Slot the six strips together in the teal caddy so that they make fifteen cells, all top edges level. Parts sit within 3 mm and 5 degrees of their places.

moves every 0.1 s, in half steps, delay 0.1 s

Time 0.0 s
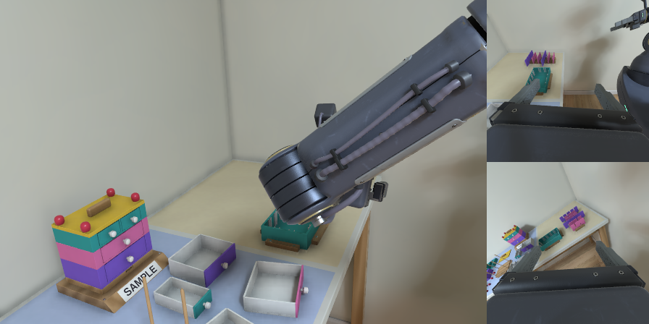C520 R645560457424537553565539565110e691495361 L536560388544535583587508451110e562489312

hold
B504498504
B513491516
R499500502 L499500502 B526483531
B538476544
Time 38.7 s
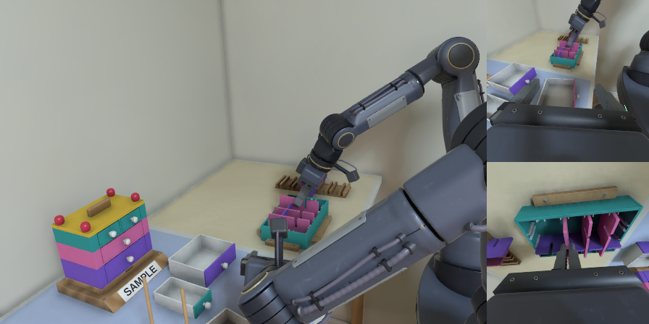C520 R528616477461590520454500411004e618526476 L511601394517535592598508479110e560530329

hold
R502508501
hold
hold
hold
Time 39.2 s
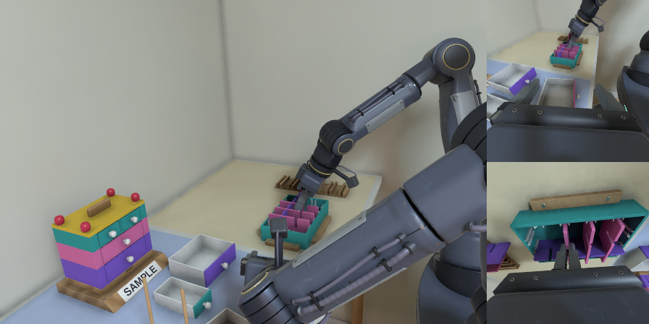C520 R528619477461590520454500411004e617526476 L511601394517535592598508479110e560530329

R502506501500500500517
hold
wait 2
R502500501
hold
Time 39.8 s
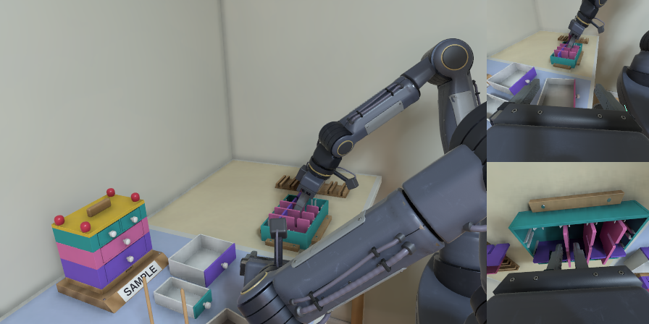C520 R528620477461590520454500411021e617526476 L511601394517535592598508479110e560530329

R502482499
R502456501
R504440507499490498500
R507440522497472495500
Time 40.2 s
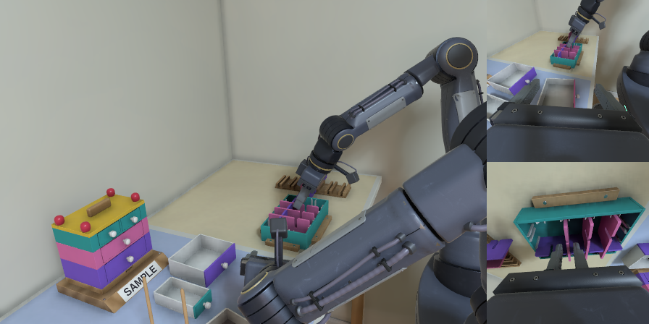C520 R528612478461590519457500410021e621526476 L511601394517535592598508479110e560530329

R509460536498458493500
R511480544498450493500
R512494549500446494500
R513500551500446494500
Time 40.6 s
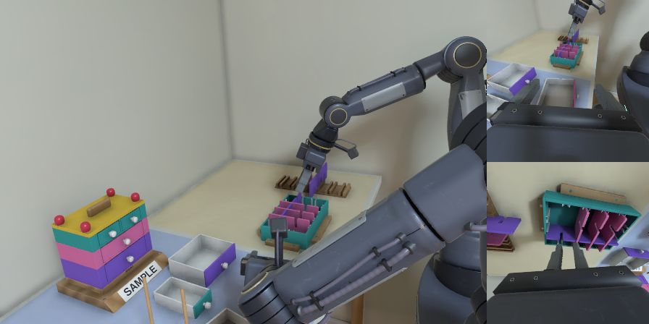C520 R530607488462593502493500400021e626526478 L511601394517535592598508479110e560530329

R516500556502446494500
R517500560501446496500
R518500565501446498500
R518500567502446501500
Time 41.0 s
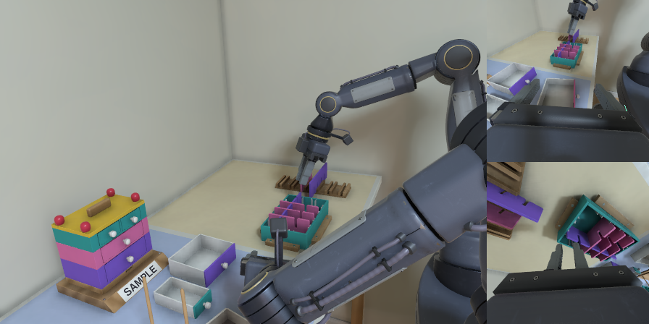C520 R533607499466594490527499404021e624528483 L511601394517535592598508479110e560530329

R520500572501446502500
R520500574499446504500e484526545
R521500578499446504500
R522500582497446503500
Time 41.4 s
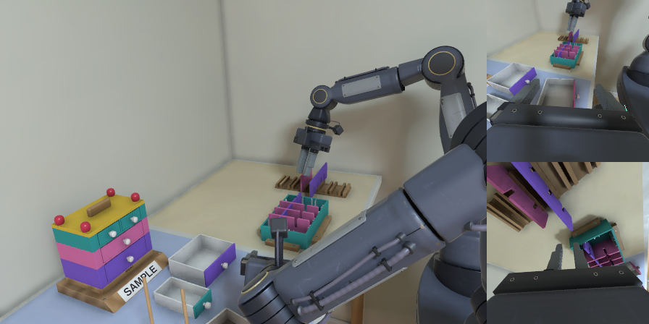C520 R537607515471593477561500421021e621533492 L511601394517535592598508479110e560530329

R521500584497446505500
R524502583495450505500
R522508572495456505500
R514518549495470503500
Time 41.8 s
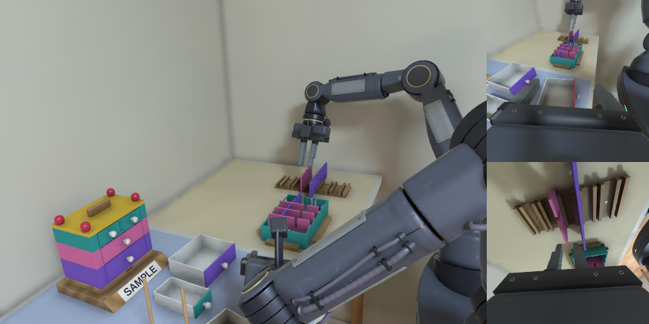C520 R541608532478591464585499448021e614544503 L511601394517536592598508479110e560530329

R509518529498482501500
hold
R502500501
hold
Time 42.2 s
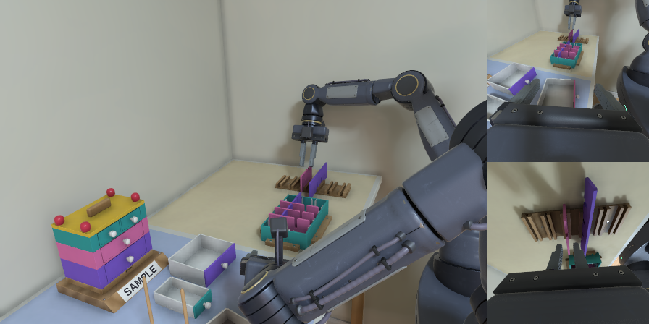C520 R542611536481590461589499455021e612548507 L512601394517536592598508479110e560530329

hold
hold
R501514498
R501530498
R502536499
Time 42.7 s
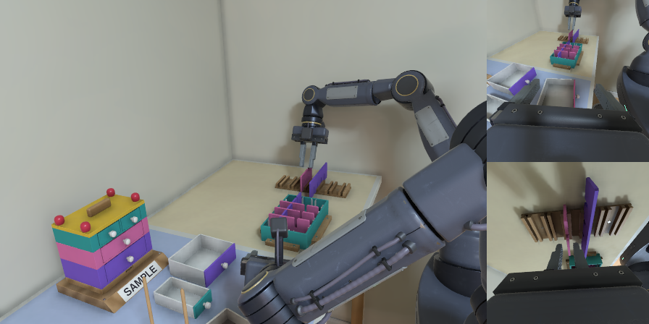C520 R542614535481590461589499455021e612548507 L512601394517536592598508479110e560530329

R502530499501500502479
R501518498
R501506498500500500500
hold
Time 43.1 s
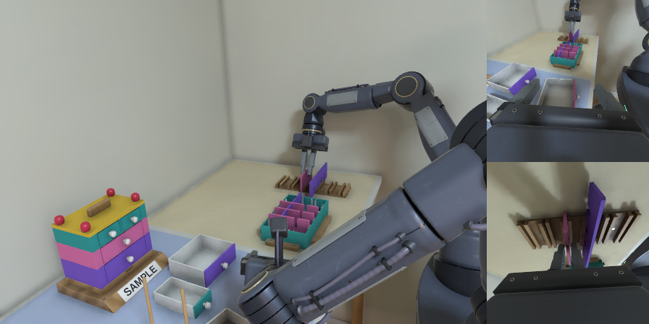C520 R542618535480590462589500455004e612549508 L512601394517536592598508479110e560530329

hold
hold
R502494499
R502474499
R501448498
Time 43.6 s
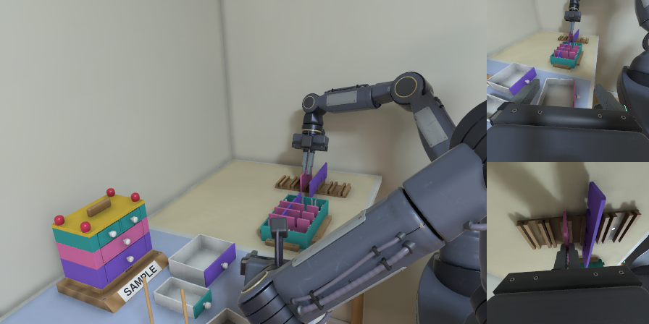C520 R542616536481590461589500455004e612549508 L511601394517536592598508479110e560530329

R499424487502508501500
R496416474502516499500
R492434452505530497500
R488460435505542495500
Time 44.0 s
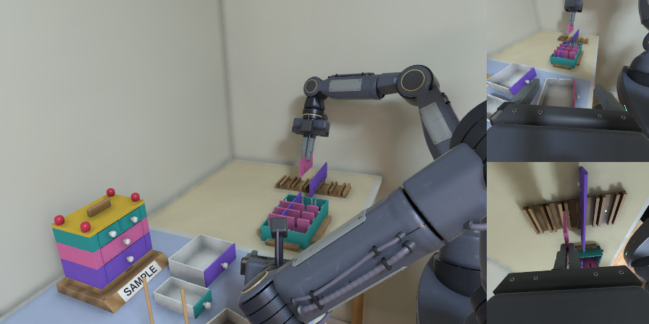C520 R541601529476591467581500441004e615542501 L512601394517536592598508479110e560530329

R488480427505548495500
R488490429505550495500
R487496432503550497500
R488498435501550496500
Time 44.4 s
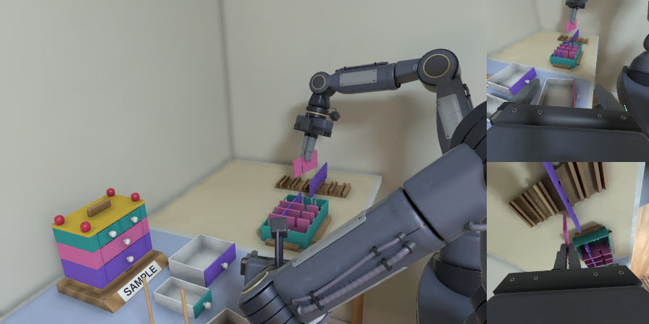C520 R538599516470593479558500419004e623532489 L512601394517536592598508479110e560530329

R489498439501550498500
R491498442501550498500
R490500444500550500500
R491500446499550502500
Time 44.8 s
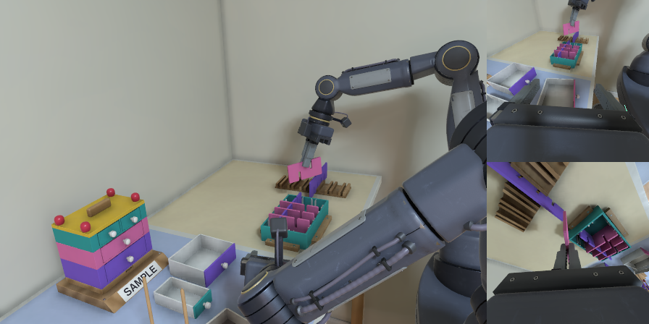C520 R536599504466594491526500403004e627528482 L511601394517535592598508479110e560530329

R490500450499550504500
R492502452499550504500
R493502455499552504500
R495502457500550506500
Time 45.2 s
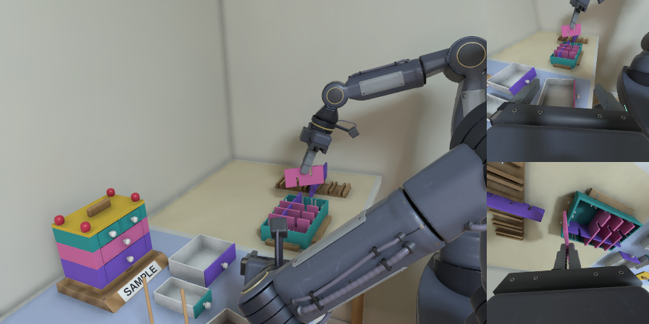C520 R534600494463593504490500400004e630526478 L511601394517535592598508479110e560530329

R494504461500550508500
R494508467502546509500
R498512477500534506500
R500514484501524504500
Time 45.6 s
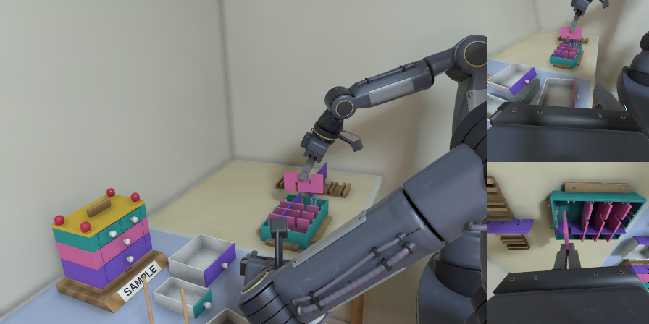C520 R532602486461590518458500409004e630525477 L511601394517535592598508479110e560530329

hold
R501502498
hold
hold
hold
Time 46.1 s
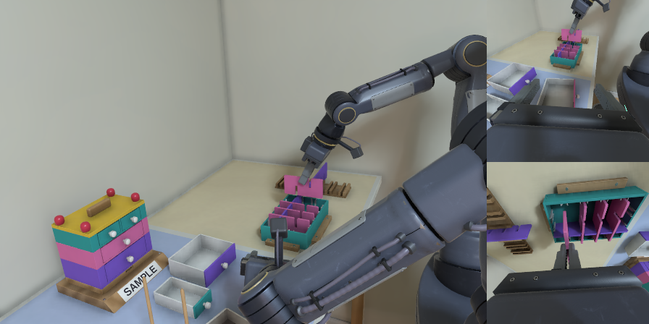C520 R532603486461590519455500411004e629525477 L511601394517535592598508479110e560530329

R502510501500502500500
R500522500
R500528500
R502530501
R502534501
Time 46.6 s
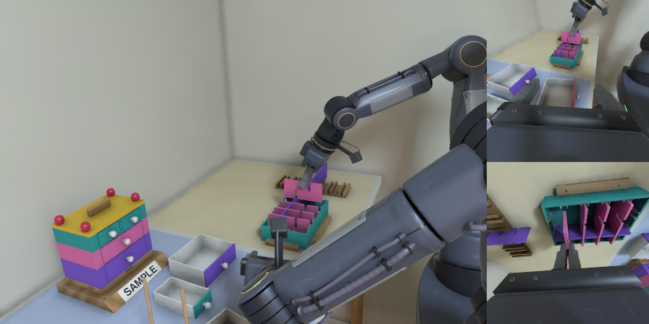C520 R532608486461590520455500411004e627526477 L511601394517535592598508479110e560530329

R502540499
R502546499
R500556500
R497558503
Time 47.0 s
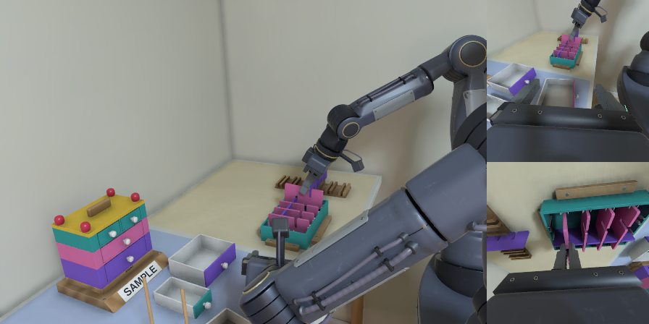C520 R533613485459589521454500411005e626526477 L512601394517535592597508479110e560530329

R492552506
hold
R497502503500500500500
R497500503
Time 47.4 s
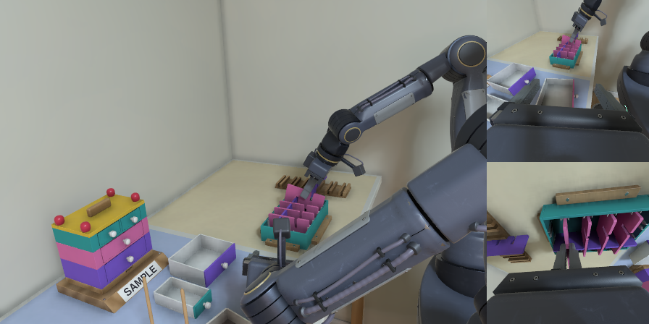C520 R533613485459589521454501411004e626526477 L512602394517535592598508479110e560530329

hold
R498502501
hold
R500500500
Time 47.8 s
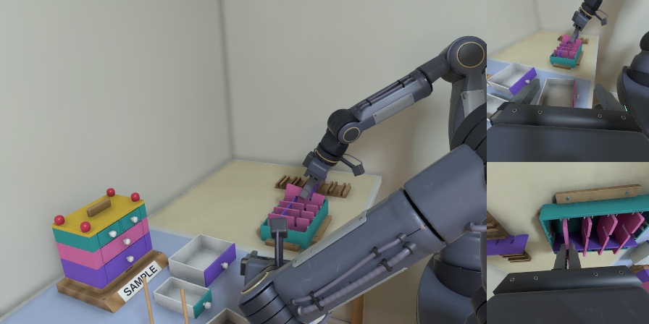C520 R533613486459589521455501411004e626526477 L511601394517535592598508479110e560530329

hold
R502498501
R500496500497500497500
R500492500496500493500
R500490500494500490500
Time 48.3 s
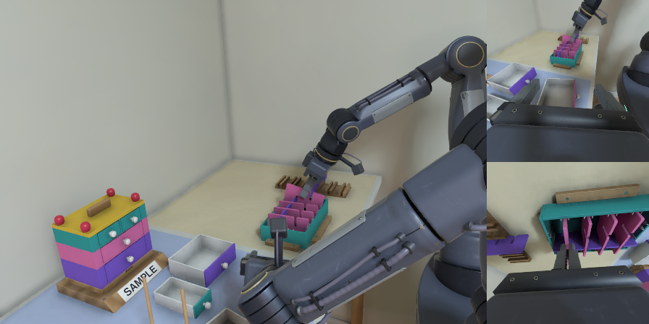C520 R532613486461590520455500411004e626526478 L511601394517535592598508479110e560530329

R502492501496500493500
R502494501497500495500
hold
hold
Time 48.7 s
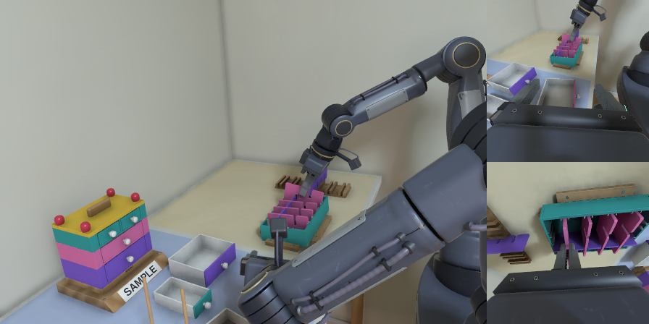C520 R532612486465592518454500411004e625526478 L511601394517535592598508479110e560530329

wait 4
R504498499
hold
hold
hold
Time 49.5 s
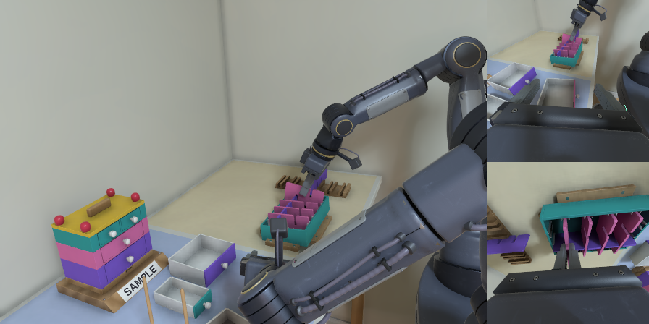C520 R533612486465592518454500411004e625526478 L511601394517535592598508479110e560530329

R502502501501500502500
R502506499504500507500
R504506499504500509500
R504504499504500509500
R502502501503500505500
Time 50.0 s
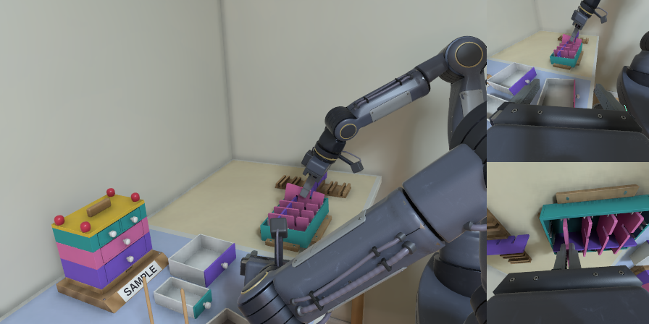C520 R533613486460589521454500411004e627526477 L512601394517535592598508479110e560530329

hold
hold
hold
hold
L504500516494504498460
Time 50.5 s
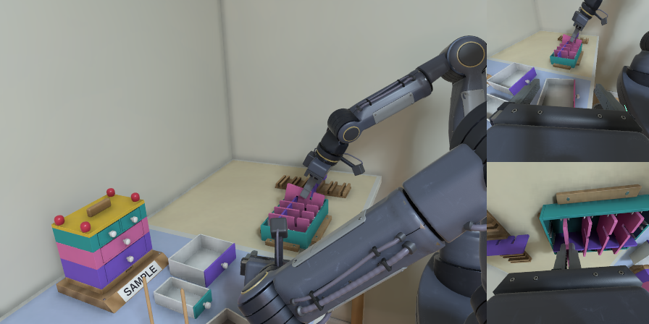C520 R533613486460589521455500411004e627526477 L511601394517535592598508479110e560530329

L509500537486508498460
L514500566478514498460
L518498589474518497460
L517500602474518497460
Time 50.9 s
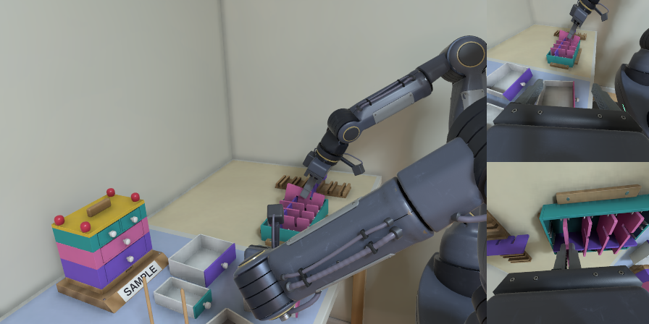C520 R533613486460589521454500411004e627526477 L514602407526547584595502469076e558529333

L516500605474518497460
L515500609475516500460
L514500611479514501460
L513502609484512504460
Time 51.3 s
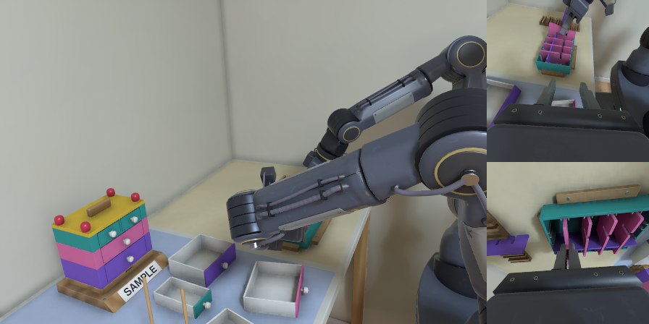C520 R533613486460589521455500411004e627526477 L516602429536561571591495458026e551531345

L512504613486510505500
L510506612490506506500
L508508612494504507500
L504512604498502508500
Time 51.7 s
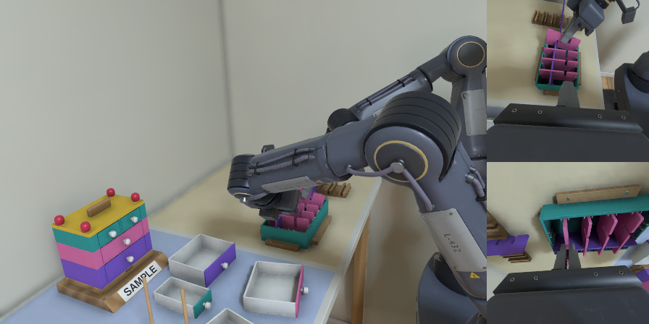C520 R533613486459589521455500411004e627526477 L518603453537568563588495453000e545535361

L502514594502498509500
L501516568504496507500
L500516539505496505500
L500510515
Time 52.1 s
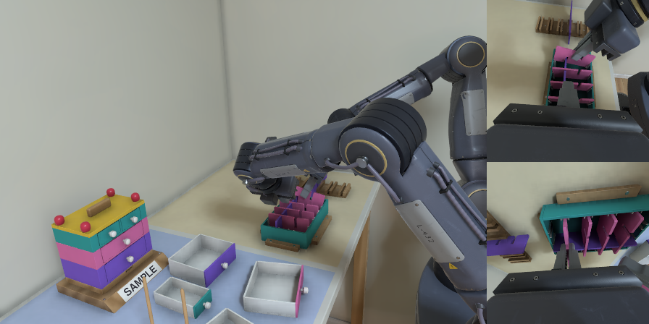C520 R533613486459589521455500411004e627526477 L518607468533569565589499455000e543539372

L501504502
L501498498
hold
hold
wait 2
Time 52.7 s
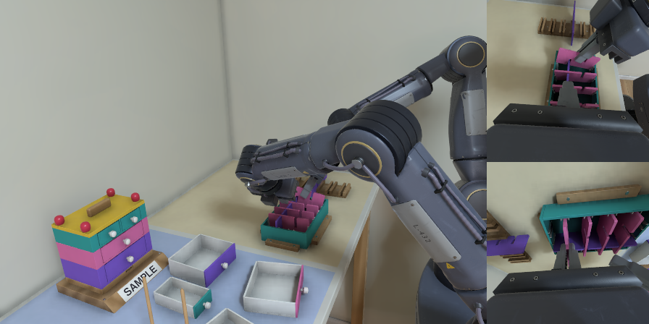C520 R533613486459589521455500411004e627526477 L519608469533568565589500455000e542539372

L503498497
hold
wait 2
L502510499
L502522499
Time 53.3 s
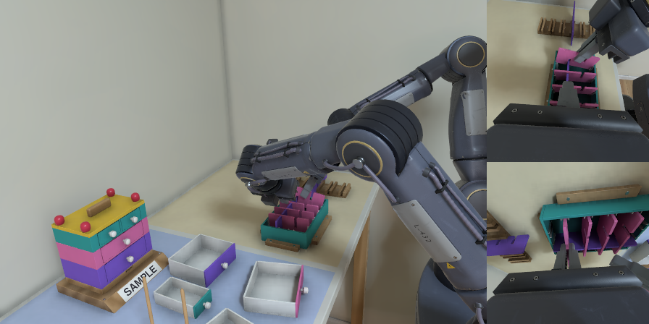C520 R533613486459589521455500411004e627526477 L519609469533568565589500455000e542539372

L501526498
L501522498
L501516498
L501514498
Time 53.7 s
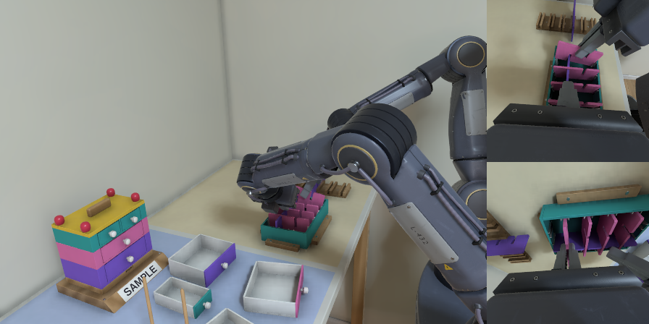C520 R533613486459589521454500411004e627526477 L519613469533568565589500455000e541540372

hold
R501498498
L502508499
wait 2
R500494500499500498500
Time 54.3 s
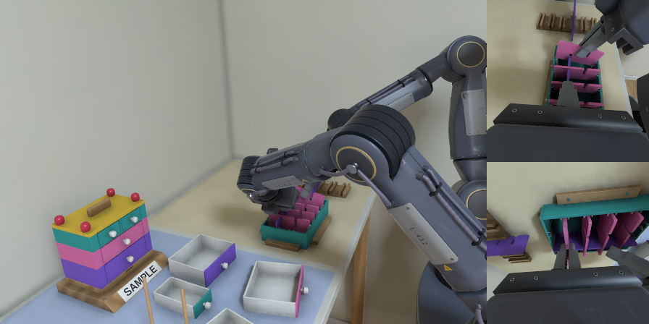C520 R533613486459589521454500411004e627526477 L519613469533568566589500455000e540540372

R500492500496500493500
R500490500496500493500
R500490500496500493500
hold
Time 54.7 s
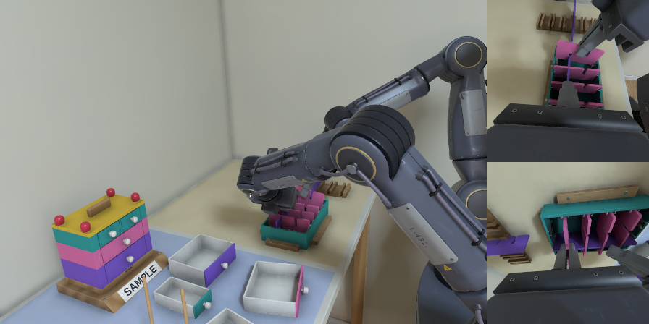C520 R533612486464592518455500411004e625526478 L519613469533568566589500455000e540540372

R501494498
hold
hold
hold
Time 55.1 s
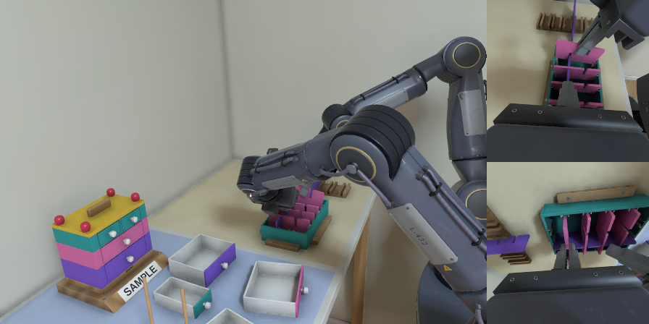C520 R533612486465592518455500411004e625526478 L519613469533568566589500455000e541540372

R501492498497500495500
R500488500494500490500
R500486500493500488500
R500486500493500488500
R500486500493500488500
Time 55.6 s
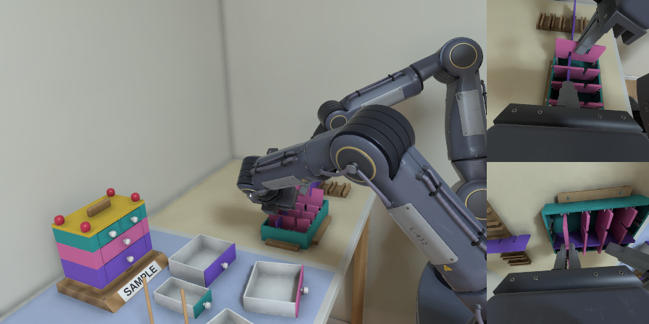C520 R532610486471595514455499411004e622527479 L519613469533568566589500455000e541540372

R498488499494500490500
R501492498497500495500
R501494498
hold
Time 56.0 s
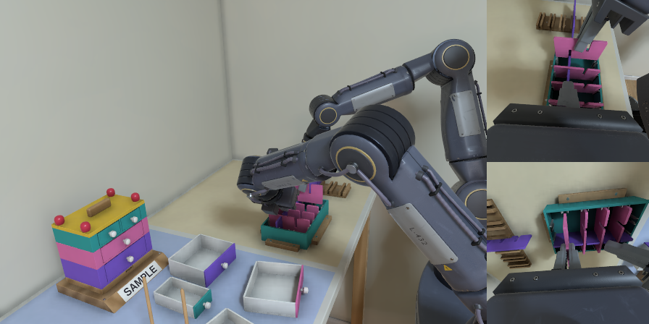C520 R532609486477597511455499411004e620527480 L519613469533568566589500455000e541540372

hold
hold
R501498498502500501500
R503500497504500501500
R502506499
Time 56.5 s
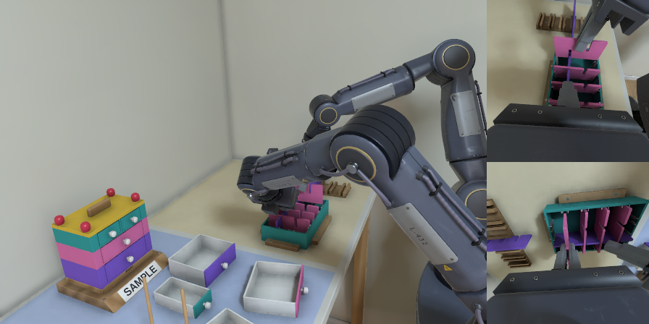C520 R532609486477596512455500411004e620527480 L519613469533568566589500455000e541540372

R502510499
R502514499
R502516499
hold
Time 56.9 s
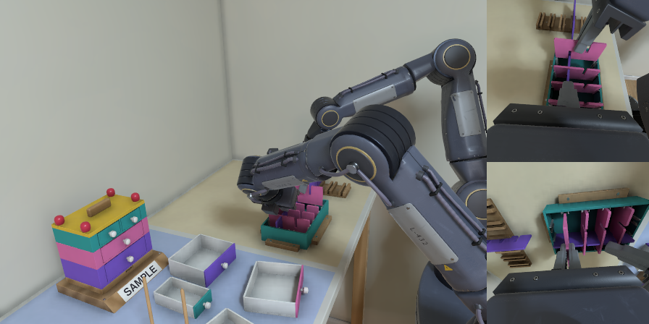C520 R532611486476596513455500411004e620527480 L519613469533568566589500455000e540540372

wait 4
R503500497
R503498497
hold
R505500497
R505504497
R503508497
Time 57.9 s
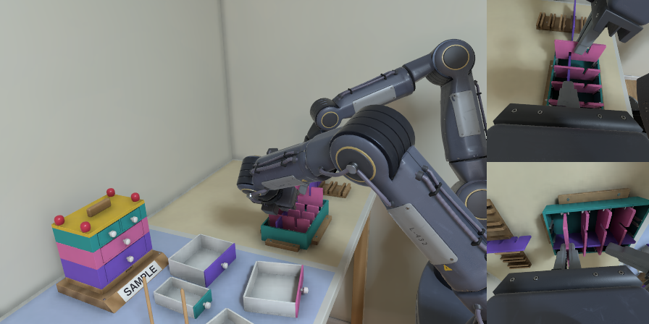C520 R532611486476596513455500411004e620527480 L519613469533568566589500455000e541540372

R503510497
R502510499
R502508499
hold
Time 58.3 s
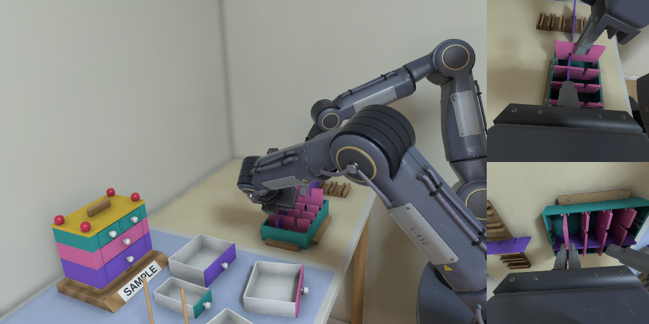C520 R532612486476596513455500411004e620527480 L519613469533568566589500455000e540540372

R502506499
hold
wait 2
R502510499
R502514499
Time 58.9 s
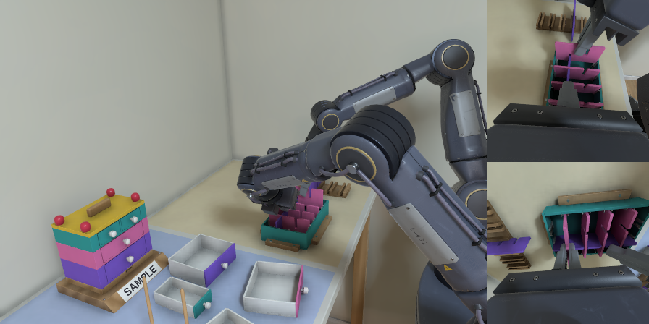C520 R532612486476596513455500411004e619527480 L519613469533568566589500455000e540540372

R502520499
R502522499
R502524499
R502524499
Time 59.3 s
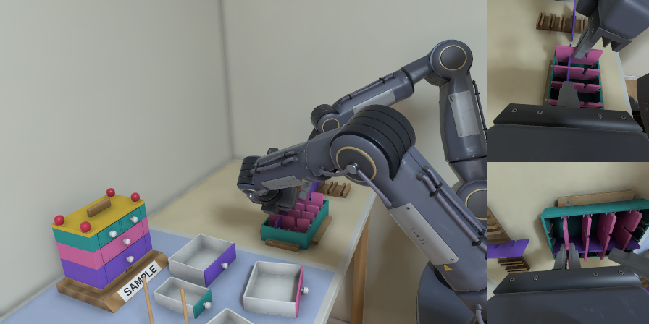C520 R532616486476596513455500411004e618528480 L519613469533568566589500455000e540540372

R502524499
R502524499
R502522499
R502520499
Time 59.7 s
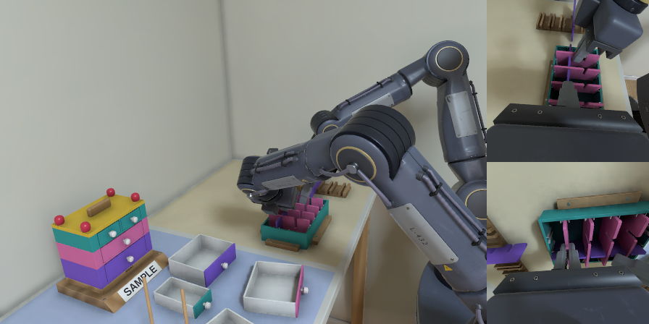C520 R532620486476596513455500411004e617528481 L519613469533568566589500455000e540540372

hold
hold
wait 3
R504510499500500500517 L502494492500500500500
R504504499 L501478482
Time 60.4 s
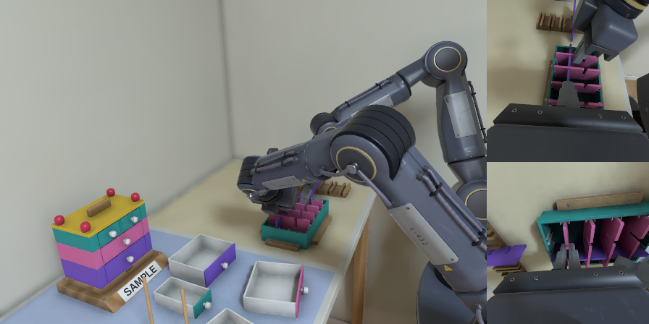C520 R532620486476596512455500411004e616528481 L519612468533568566589500455000e541540372

R504480499 L496460460504496499500
R504450501500502500500 L495454434511494499500
R507430514501514502500 L494460412515492500500
R511434530503530505500 L493470401515492498522
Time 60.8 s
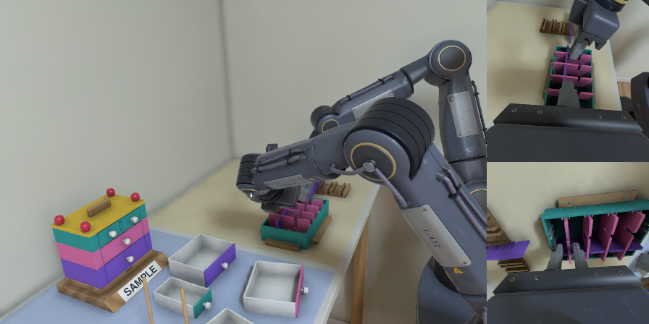C520 R533612487477596513451500413021e620527479 L517605456531563571591502459000e544535359

R517458546504544507500 L492480399515492498500
R519484553506550508500 L492486399515492498540
R522498558509554506500 L492490397515490498536
R523500556509554506500 L492492397515490498540
